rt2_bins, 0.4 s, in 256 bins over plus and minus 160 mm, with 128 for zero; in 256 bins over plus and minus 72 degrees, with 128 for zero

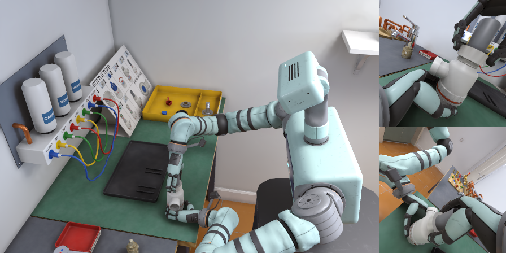R 486 -6 123, 1 0 -100, 20 98 0, 47, tips 13 9 105, 18 68 106, 3 68 106. L 487 -3 17, 54 -78 -32, -82 -57 0, 49, tips 13 -9 105, 17 -70 105, 3 -71 105. Base. Camera 343 818 991, 9 -80 -60, -99 -11 0

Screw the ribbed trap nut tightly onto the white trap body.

0 129 126 129 127 129 210 68 128 125 128 128 133 128 128 134 128 128 128 128 128 128 128 147 127 127 127 128 128 128 128 128 128 128 128 128
